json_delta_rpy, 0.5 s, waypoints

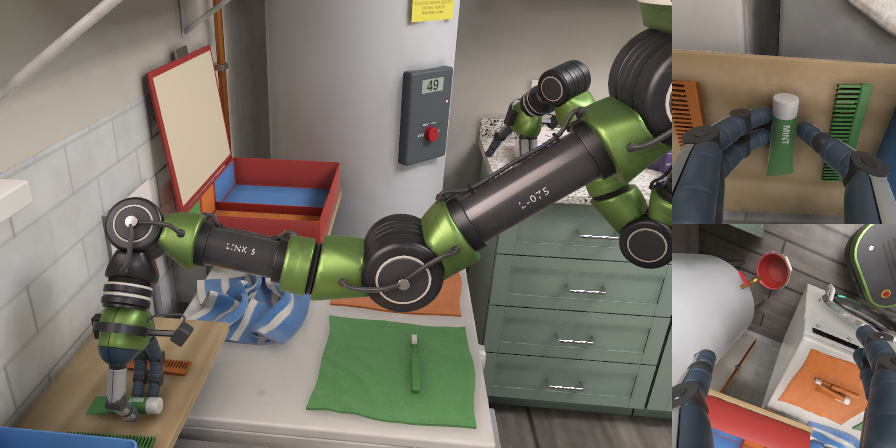R 483 -213 193, 21 1 -98, -87 47 -18, 126, tips 0 -75 146, 12 74 147, -12 74 147. L 533 688 70, 0 0 -100, -57 82 0, 23, tips 0 20 145, 12 -20 147, -12 -20 147. Base. Camera -85 963 628, 62 -67 -42, -73 -68 1

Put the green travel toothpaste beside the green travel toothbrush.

{"right": {"index": {"index_x": 0.0, "index_y": -0.1, "index_z": 0.0}, "middle": {"middle_x": 0.0, "middle_y": -0.1, "middle_z": 0.0}}, "left": {"position": {"x": -0.4, "y": -0.3, "z": -0.4}, "grip": 0.05, "thumb": {"thumb_x": 0.0, "thumb_y": -3.6, "thumb_z": -0.9}, "index": {"index_x": 0.0, "index_y": 4.2, "index_z": -0.5}, "middle": {"middle_x": 0.0, "middle_y": 3.9, "middle_z": -0.6}}, "base": {"forward": 0.1, "left": 0.1, "turn_left": 0.0}}
